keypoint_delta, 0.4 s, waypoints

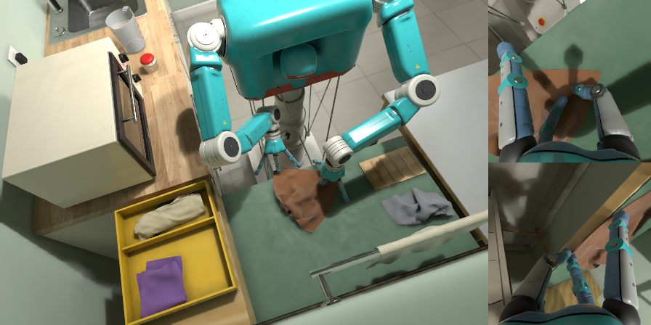R -7 1010 493, 10 75 -66, 10 -67 -74, 0, tips 0 -6 125, 81 0 120, 0 2 126, -84 0 118. L 176 1010 438, 0 100 -1, 87 1 49, 14, tips 0 13 123, 90 0 114, 0 -14 123, -95 0 110. Base. Camera 1773, -12 88 46, 99 14 0

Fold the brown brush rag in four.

R495500503506501501507501501t500523484i505500497m500467476r499500500 L509502531500500511503501491t500502500i504500497m500500500r499500499
